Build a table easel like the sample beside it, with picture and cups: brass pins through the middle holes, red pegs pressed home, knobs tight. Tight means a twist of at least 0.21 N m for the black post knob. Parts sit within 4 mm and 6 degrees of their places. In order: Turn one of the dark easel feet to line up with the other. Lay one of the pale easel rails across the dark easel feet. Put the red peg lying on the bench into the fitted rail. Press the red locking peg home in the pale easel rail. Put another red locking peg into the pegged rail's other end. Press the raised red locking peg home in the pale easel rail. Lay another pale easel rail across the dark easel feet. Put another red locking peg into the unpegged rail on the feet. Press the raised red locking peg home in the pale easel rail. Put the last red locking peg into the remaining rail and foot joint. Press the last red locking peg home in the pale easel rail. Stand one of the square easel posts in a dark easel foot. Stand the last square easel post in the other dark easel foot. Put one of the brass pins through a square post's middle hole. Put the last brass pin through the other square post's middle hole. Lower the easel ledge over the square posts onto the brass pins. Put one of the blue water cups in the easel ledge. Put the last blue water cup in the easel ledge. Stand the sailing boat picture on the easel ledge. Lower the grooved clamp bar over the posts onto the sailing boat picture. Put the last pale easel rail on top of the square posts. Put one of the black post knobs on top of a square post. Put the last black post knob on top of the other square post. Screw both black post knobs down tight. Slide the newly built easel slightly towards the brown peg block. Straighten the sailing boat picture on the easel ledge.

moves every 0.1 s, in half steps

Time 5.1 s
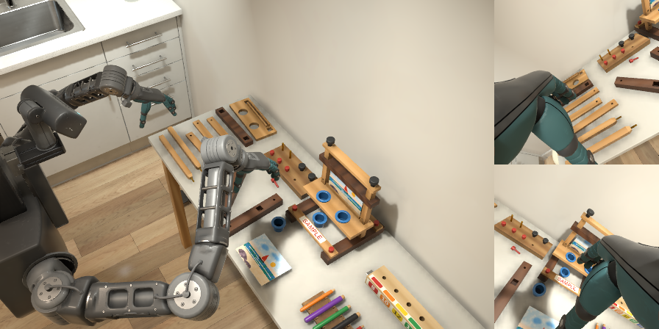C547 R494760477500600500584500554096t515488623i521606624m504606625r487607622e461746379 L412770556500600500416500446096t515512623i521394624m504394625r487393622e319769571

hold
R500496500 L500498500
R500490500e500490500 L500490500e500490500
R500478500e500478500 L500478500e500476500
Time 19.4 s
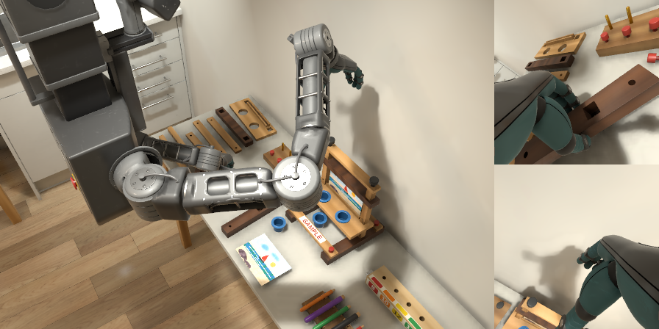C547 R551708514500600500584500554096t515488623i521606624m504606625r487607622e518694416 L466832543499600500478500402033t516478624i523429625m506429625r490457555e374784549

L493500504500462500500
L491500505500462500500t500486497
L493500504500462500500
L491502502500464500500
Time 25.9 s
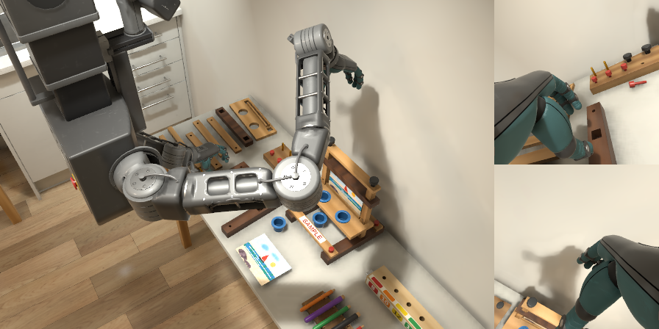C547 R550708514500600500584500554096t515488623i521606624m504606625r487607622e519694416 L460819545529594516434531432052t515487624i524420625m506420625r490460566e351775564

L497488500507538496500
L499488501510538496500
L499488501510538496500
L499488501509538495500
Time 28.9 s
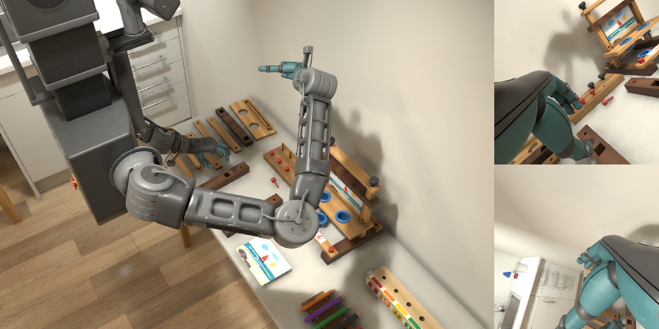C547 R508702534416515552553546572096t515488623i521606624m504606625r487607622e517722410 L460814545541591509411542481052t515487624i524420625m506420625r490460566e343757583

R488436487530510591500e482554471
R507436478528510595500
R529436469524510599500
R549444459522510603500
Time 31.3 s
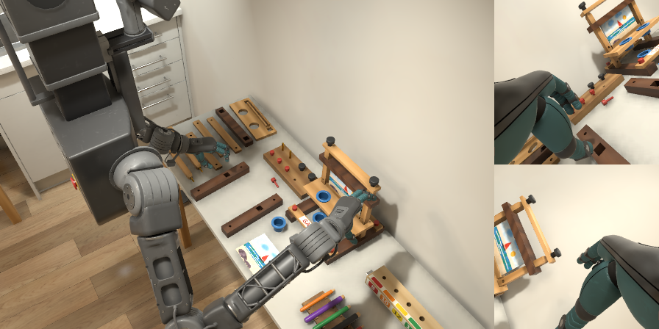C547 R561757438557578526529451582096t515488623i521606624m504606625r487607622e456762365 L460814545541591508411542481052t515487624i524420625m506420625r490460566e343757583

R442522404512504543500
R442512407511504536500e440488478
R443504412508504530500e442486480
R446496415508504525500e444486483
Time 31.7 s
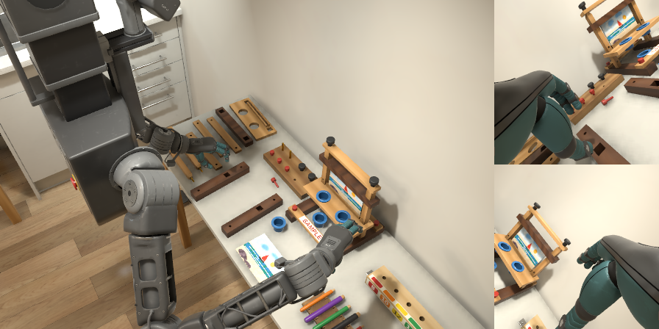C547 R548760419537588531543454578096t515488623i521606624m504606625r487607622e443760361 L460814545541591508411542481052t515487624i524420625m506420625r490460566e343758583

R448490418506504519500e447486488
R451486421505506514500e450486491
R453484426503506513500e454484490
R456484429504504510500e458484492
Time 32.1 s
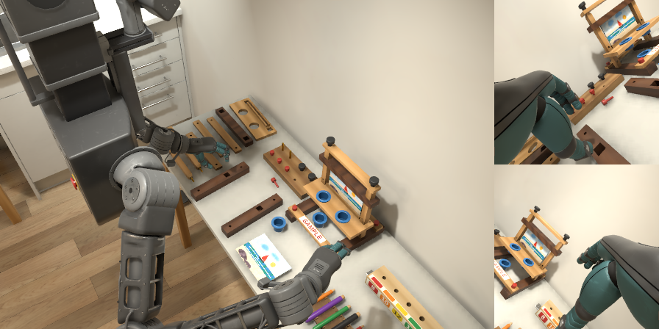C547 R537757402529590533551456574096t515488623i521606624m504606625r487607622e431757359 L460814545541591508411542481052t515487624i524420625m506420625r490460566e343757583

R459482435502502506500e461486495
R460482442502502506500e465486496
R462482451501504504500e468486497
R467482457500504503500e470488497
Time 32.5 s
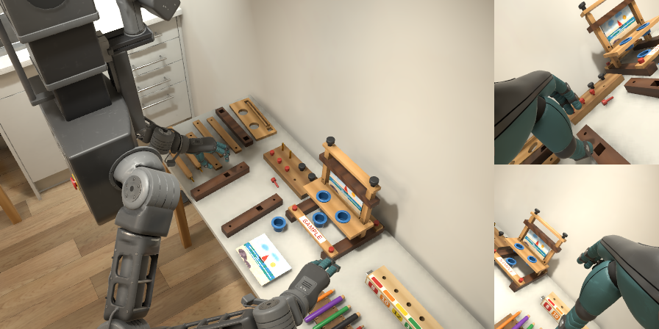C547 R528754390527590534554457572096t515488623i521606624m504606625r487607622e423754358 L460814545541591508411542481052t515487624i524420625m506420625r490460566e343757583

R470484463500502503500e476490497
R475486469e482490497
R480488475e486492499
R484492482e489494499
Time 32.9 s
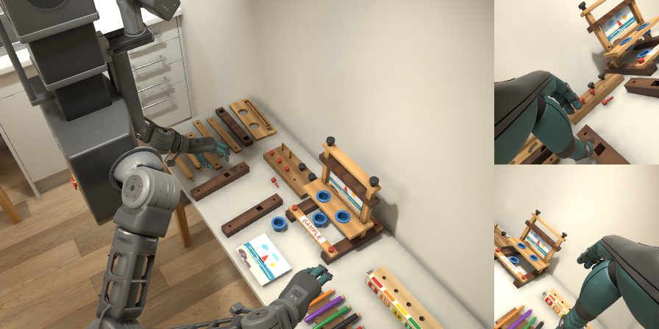C547 R523751384526590534554457572096t515488623i521606624m504606625r487607622e419752357 L460814545541591509411542481052t515487624i524420625m506420625r490460566e343757583

R489494488
R495496494500502500500
R499500499
hold
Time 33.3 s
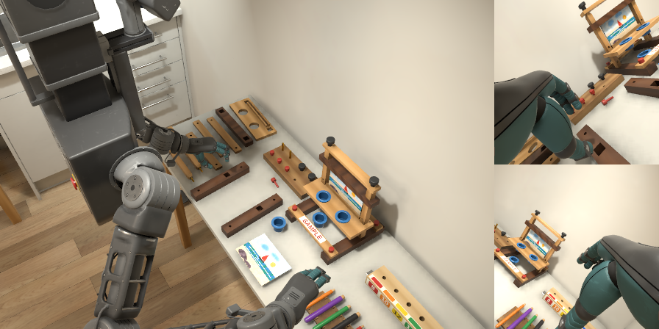C547 R522750383526590534555457572096t515488623i521606624m504606625r487607622e418752358 L460814545541591509411542481052t515487624i524420625m506420625r490460566e343758583

hold
hold
L503498513
L510496529
L517490552e508474525
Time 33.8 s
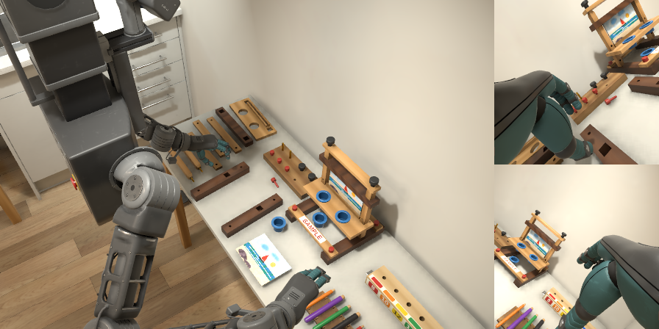C547 R522750383526590534555457572096t515488623i521606624m504606625r487607622e418752358 L461813549541591509411542480052t515487624i524420625m506420625r490460566e344756584

L524488569e509466532
L527486585
L528486585
L527486578
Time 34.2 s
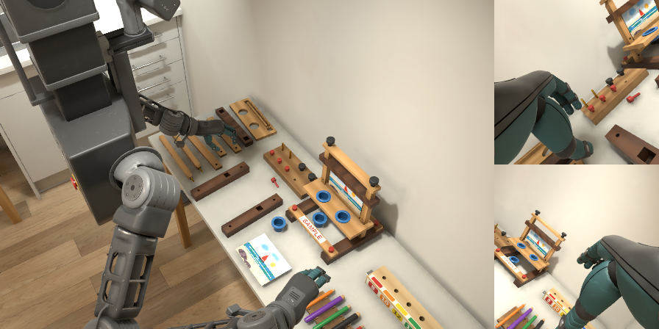C547 R522750383526590534555457572096t515488623i521606624m504606625r487607622e418752358 L467810566541591509411542480052t515487624i524420625m506420625r490460566e345749590

L523488568
L516492548
L510496529
L505498512
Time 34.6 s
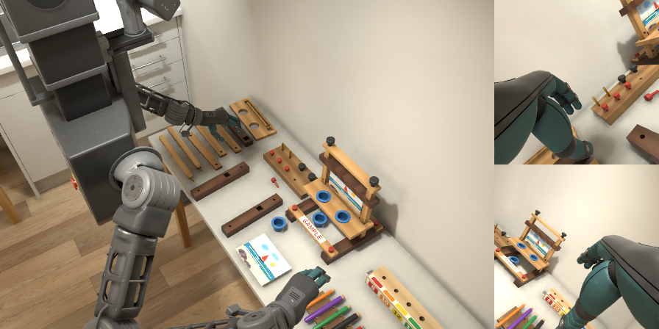C547 R522750383526590534555457572096t515488623i521606624m504606625r487607622e418752358 L470809575541591509411542480052t515487624i524420625m506420625r490460566e347746593

hold
L500500500
L500500500
hold
R500508500e501506499 L500508500e503508503
R500524500e501522499 L500524500e501524501
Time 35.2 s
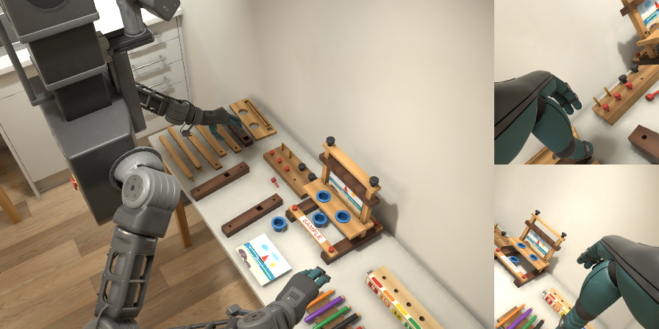C547 R522751383526590533555457572096t515488623i521606624m504606625r487607622e417752358 L470809575541591509411542480052t515487624i524420625m506420625r490460566e347746593

R500542500e500538500 L500542500e501540499
R500552500e500546503 L499552499e502548496
R500552500e500546503 L499552499e500548497
R500546500e500544500 L500546500e501544499
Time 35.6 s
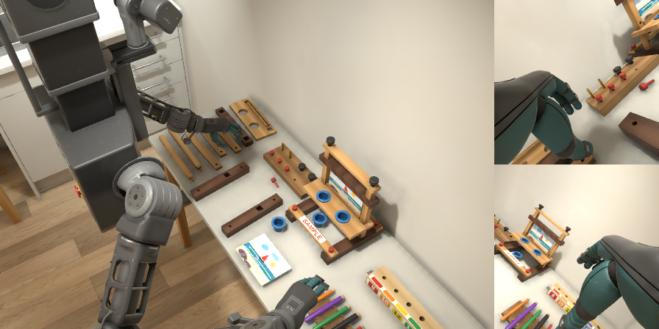C547 R522761383526591534555457572096t515488623i521606624m504606625r487607622e417761358 L470819575541591509411542480052t515487624i524420625m506420625r490460566e347756593

R500542500e501542499 L501542501e501542501
R500540500e501542499 L501540501e501542501
R500532500e504540496 L499534501e500538503
R500518500e504526496 L500518500e498524504
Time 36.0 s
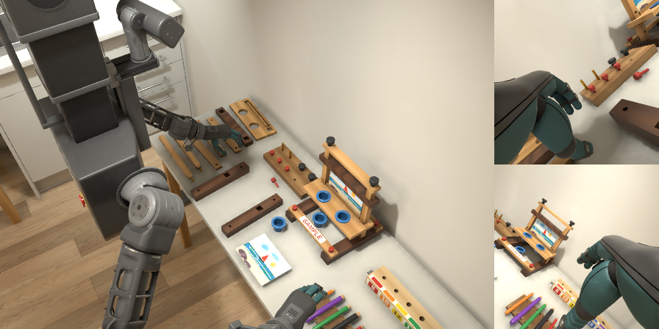C547 R522770383526590534555457572096t515488623i521606624m504606625r487607622e417770358 L470828575541591509411542480052t515487624i524420625m506420625r490460566e347764593

L500506500
R500500500
hold
hold
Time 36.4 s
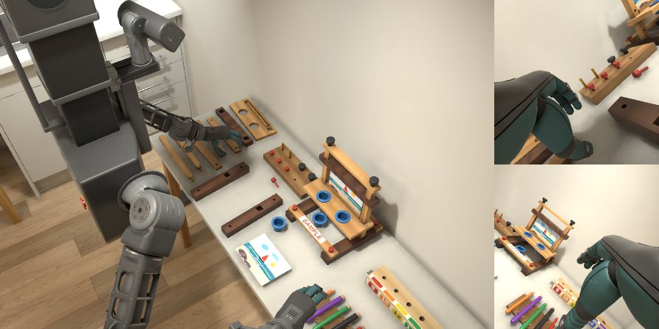C547 R522770383526590534555457572096t515488623i521606624m504606625r487607622e418772357 L470829575541591509411542480052t515487624i524420625m506420625r490460566e347765593

hold
B500500507
B501500522
B501500541
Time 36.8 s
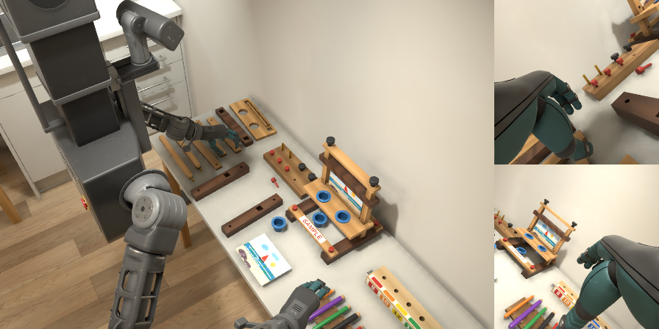C547 R526770388525590535552457574096t515488623i521606624m504606625r487607622e420772358 L466829578541591510412542477052t515487624i524420625m506420625r490460566e344765592

B501500554
B501500559
B501500554
B501500542
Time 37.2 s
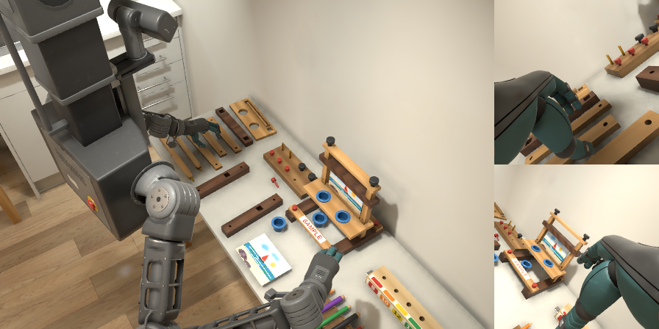C547 R537770411519591538539457581096t515488623i521606624m504606625r487607622e438772364 L448829588539591517417542463052t515487624i524420625m506420625r490460566e325765582

B501500523
hold
hold
hold
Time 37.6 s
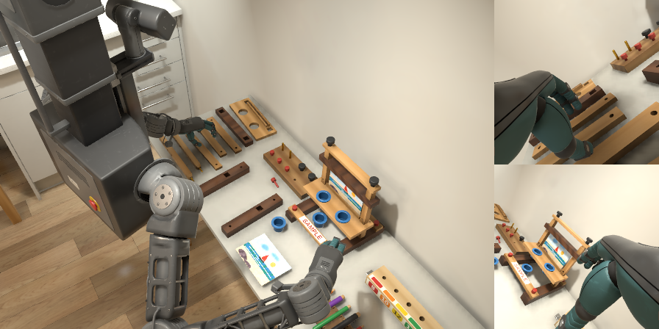C547 R539770414518591538538458582096t515488623i521606624m504606625r487607622e443772366 L445829589538591518418542461052t515487624i524420625m506420625r490460566e321765579

hold
hold
E497502
E480513
E455529
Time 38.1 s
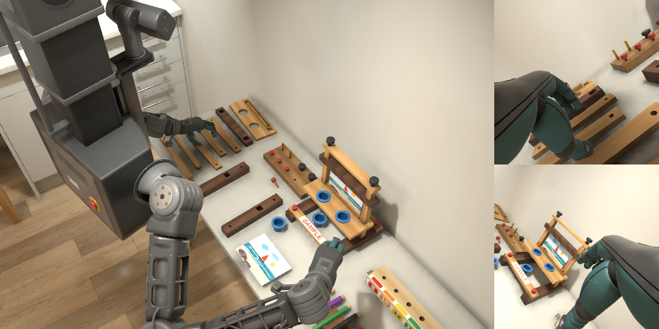C547 R539770414518590539538457582096t515488623i521606624m504606625r487607622e443772366 L445829589538591518418542461052t515487624i524420625m506420625r490460566e321765579

E434543
E433544
E452532
hold
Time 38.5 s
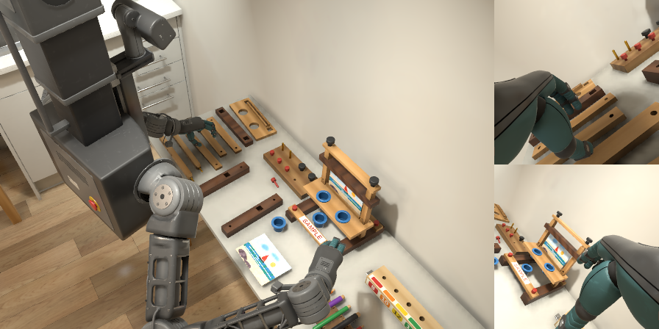C547 R539770414518590539538457582096t515488623i521606624m504606625r487607622e443772366 L445829589538591518418542461052t515487624i524420625m506420625r490460566e321765579

hold
hold
hold
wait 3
R500490500e500490500 L500490500e500490500
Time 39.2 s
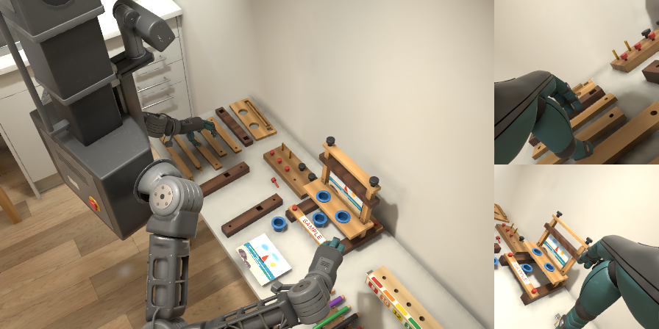C547 R539770414518590539538457582096t515488623i521606624m504606625r487607622e443772366 L445829589538591518418542461052t515487624i524420625m506420625r490460566e321765579

R500476500e500474500 L500476500e500476500
R500460500e500460500 L500460500e500460500
R500450500e501454499 L500450500e499452501
R500444500e504454498 L500444500e497450503
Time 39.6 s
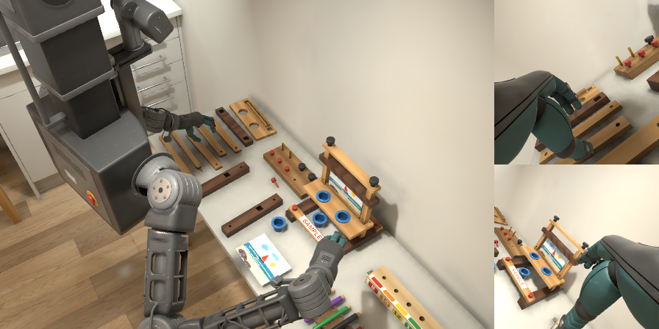C547 R539762414518590539538457582096t515488623i521606624m504606625r487607622e443764365 L445821589538591518418542461052t515487624i524420625m506420625r490460566e321758580

R500452500e503456500 L500452500e499454501
R500456500e500456500 L500456500e500456500
R500458500e499456501 L500458500e500458500
R500466500e496458502 L500468500e501462499
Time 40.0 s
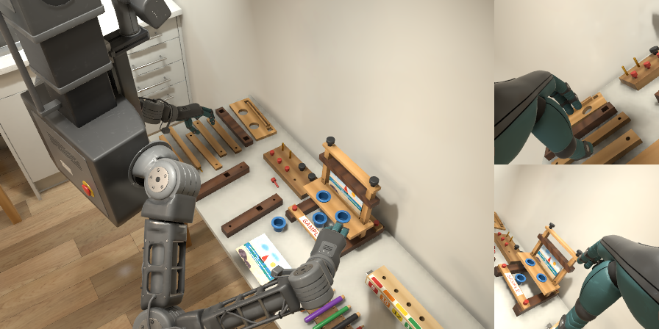C547 R539752414518590539538457582096t515488623i521606624m504606625r487607622e443755365 L445811589538591518418542461052t515487624i524420625m506420625r490460566e321748580

R500484500e494474503 L499484501e503478497
hold
L500500500
hold
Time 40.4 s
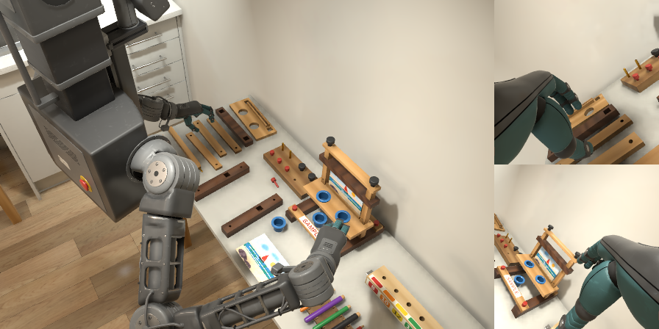C547 R539750414518590539538457582096t515488623i521606624m504606625r487607622e442752366 L445809589538591518418542461052t515487624i524420625m506420625r490460566e321746579

hold
hold
B500500492
B500499476
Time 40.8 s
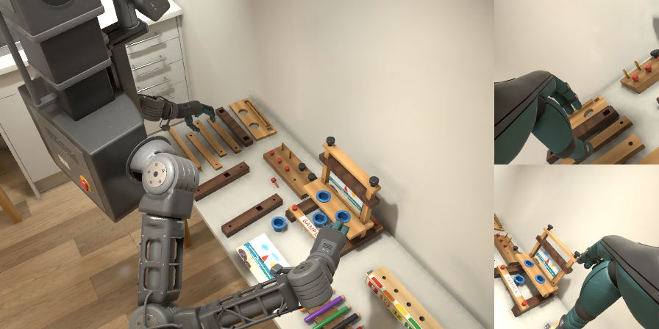C547 R538750412519590538539457582096t515488623i521606624m504606625r487607622e442752365 L447809589538591517418542462052t515487624i524420625m506420625r490460566e321745580

B501499457
B501500444
B501500440
B500500446
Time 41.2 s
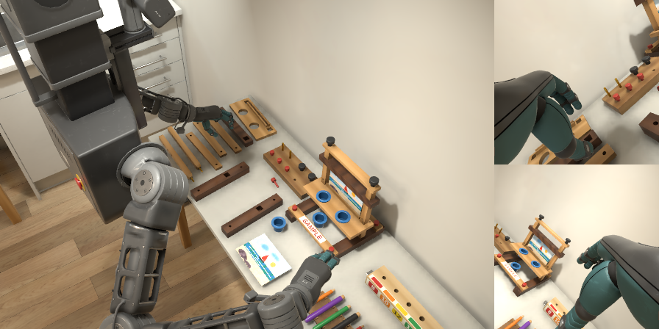C547 R527750390525590535551457574096t515488623i521606624m504606625r487607622e427752360 L465809580541591511413542476052t515487624i524420625m506420625r490460566e339745590

B500500459
B500500477
hold
L500500500
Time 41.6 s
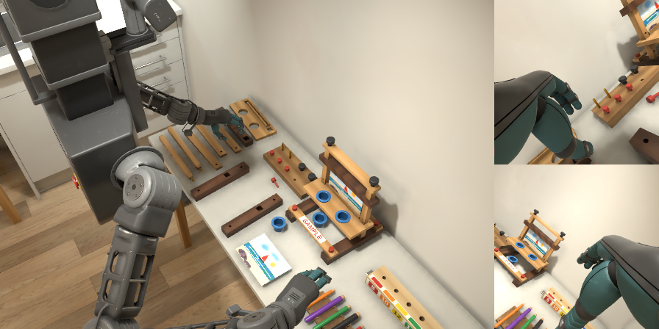C547 R523750383527590533556457571096t515488623i521606624m504606625r487607622e417752358 L472809575541591508411542481052t515487624i524420625m506420625r490460566e349745594

hold
hold
hold
L488508505498496503500t500495500i500505500m500505500
L475516511497490510500
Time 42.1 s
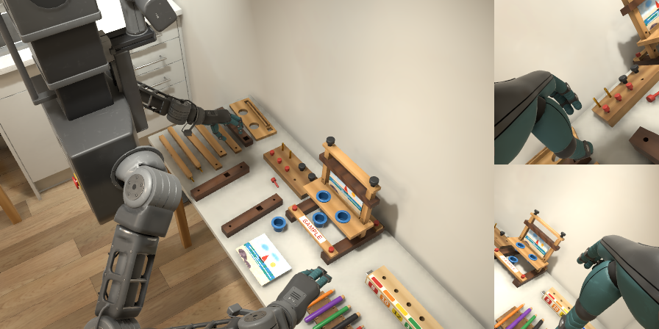C547 R523750383526590533555457571096t515488623i521606624m504606625r487607622e418752358 L471809576540591508411541480050t515486625i524421625m506421625r490460566e348745594

L455530518494482515500t500495500i500505500m500505500
L441540526491478520500i500501500m500501500
L430546529491474523500t500493499i500503500m500503500r500500499
L429546530490472524500t500498500i500501500m500501500r500500501
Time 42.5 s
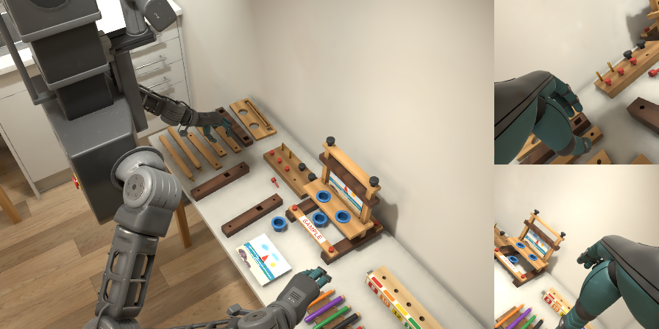C547 R523750383526590533556457571096t515488623i521606624m504606625r487607622e418752358 L459817580527596508411528464039t515480624i524426625m506425625r490460566e344742594

L430548529490472524500t500494499i500504500m500504499r500500499
L432548530491474523500t500502500i500499500m500499500r500500501
L442552524492478521500
L457552519494484515500m500498501
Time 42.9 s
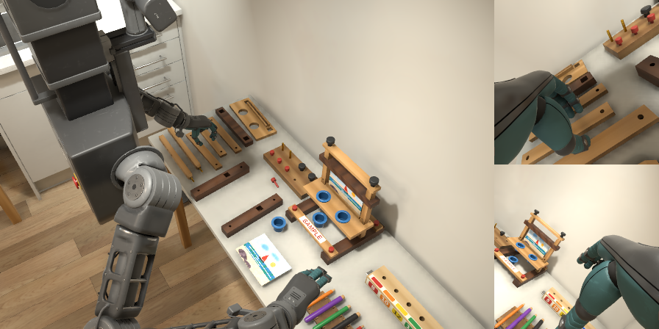C547 R523750383526590533556457571096t515488623i521606624m504606625r487607622e418752358 L444828586509599505416511447037t515479624i524427625m506426625r490460566e342740594

L476540509497490510500
L491526504
L500512500
hold
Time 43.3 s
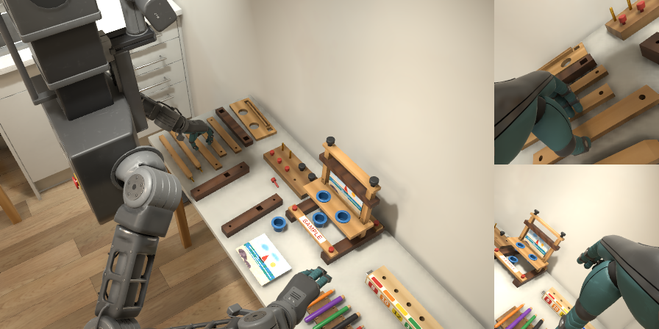C547 R523750383526590533556457571096t515488623i521606624m504606625r487607622e418752358 L441834587505600504418506443039t515480624i524426625m506426625r490460566e342742593

hold
L500504500
L500512500
L500522500
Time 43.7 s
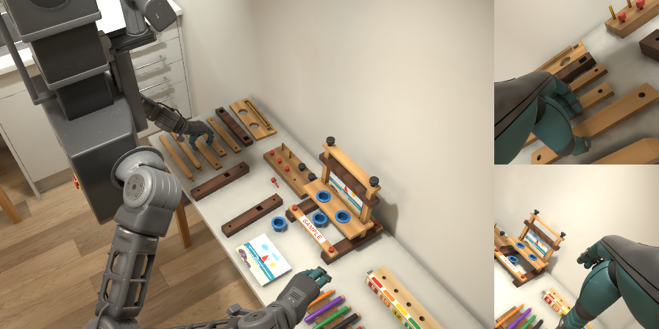C547 R523750383526590533556457571096t515488623i521606624m504606625r487607622e418752358 L441836587505600504418506443039t515480624i524426625m506426625r490460566e342743593

L501528498e508512498
L501524498
L502514501
L499508502
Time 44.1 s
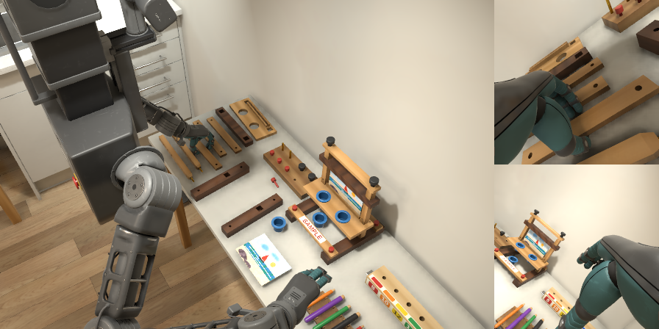C547 R523750383526590533556457571096t515488623i521606624m504606625r487607622e418752358 L441840587505600504418506443039t515480624i524426625m506426625r490460566e343745592

hold
L500500500
hold
Lt499496500i500504500m500505499
Lm500505500
Lt500496500i500504500m500505500
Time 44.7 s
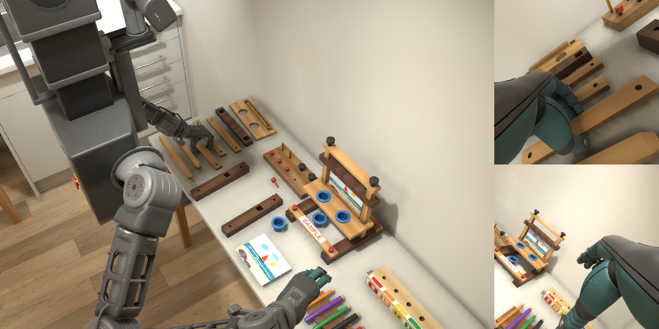C547 R523750383526590533556457571096t515488623i521606624m504606625r487607622e418752358 L441840587505600504418506443032t515477624i524429625m506430625r490460566e343745592

Lt500496500i500504500m500504500
Li500504500m500505500
Lt500497500i500504500m500505500
Lt501500500i500499500m500501500
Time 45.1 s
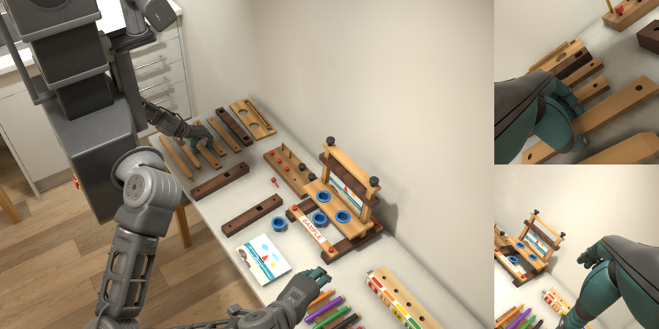C547 R523750383526590533556457571096t515488623i521606624m504606625r487607622e418752358 L441840587505600504418506443027t515476624i524433625m506433626r490460566e344745592

Lt501494499i500501500m500502499r500500499
Lt501488497i499504499m500504498r500500497
Lt501485496i499506498m499506497
L500498500i499506498m499507497r500500497
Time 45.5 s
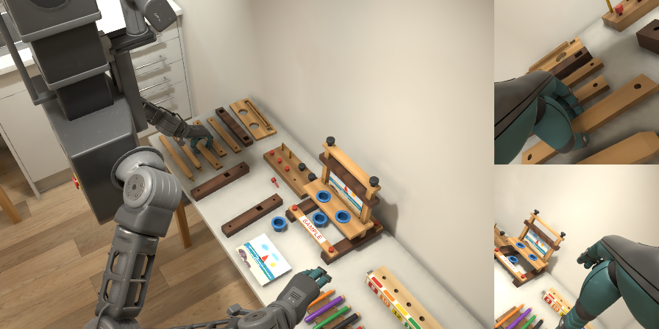C547 R523750383526590533556457571096t515488623i521606624m504606625r487607622e418752358 L441840587505600504418506443025t516473624i523433625m506433625r490460564e343745592

L500486500i500507499m500508498r500500497
L503470495t500487497r500500497
L510452476r500500497
L515442451i499507498m499508497r500500497
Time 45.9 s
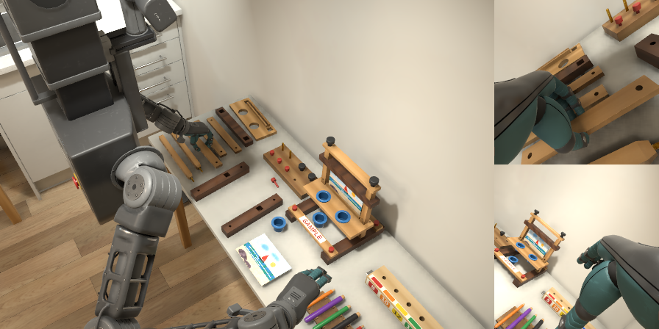C547 R523750383526590533556457571096t515488623i521606624m504606625r487607622e418752358 L442833584505600504418507443025t515474624i524434626m507434626r490460560e343743593

L522446427
L527456411i499506498r500499498
L530468402500498500500
L526476400
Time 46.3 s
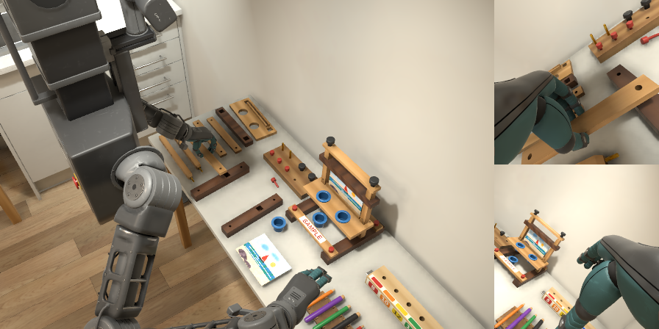C547 R523750383526590533556457571096t515488623i521606624m504606625r487607622e418752358 L447824565505600504419507442025t515474624i524434625m506434625r490459557e346750590

L523486398t501486497r500499499e538562467
L521492397
L522498395500498500500
L520500394m500507497r500499499
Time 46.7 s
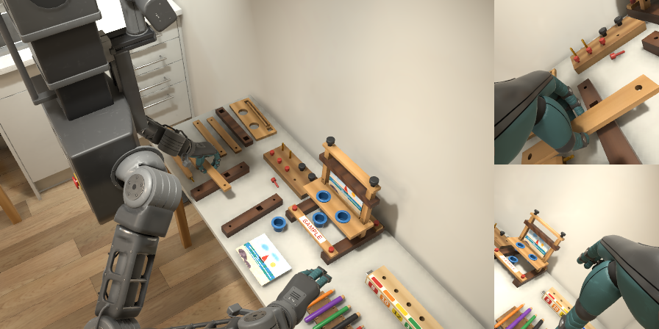C547 R523750383526590533556457571096t515488623i521606624m504606625r487607622e418752358 L452823543505600504419507441025t515474624i524434625m506434625r490458557e354764581

L518502395
L514502397e544554437
L511504395498498499500e545548436
L511506398
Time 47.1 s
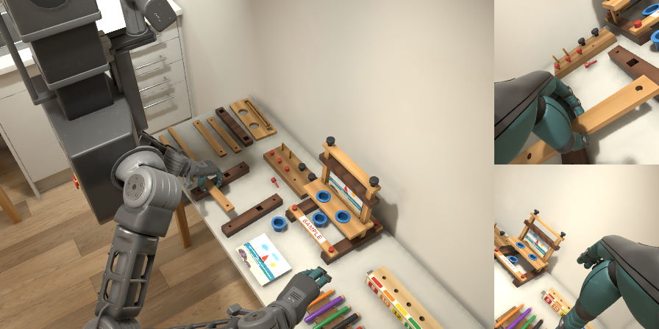C547 R523750383526590533556457571096t515488623i521606624m504606625r487607622e418752358 L455823521506600504420507440025t515474624i524434625m506434625r490457556e364776568

L508520419
L505534445
L502532473
L501522491
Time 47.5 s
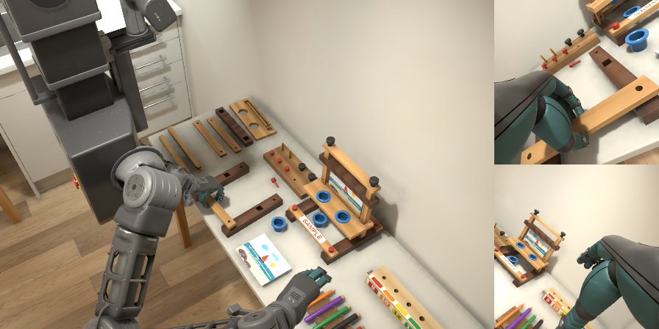C547 R523750383526590533556457571096t515488623i521606624m504606625r487607622e418752358 L456829511506600504420507440025t515474624i524434625m506434625r490457556e368781558

L500512500
hold
hold
hold
L502502501499500502500
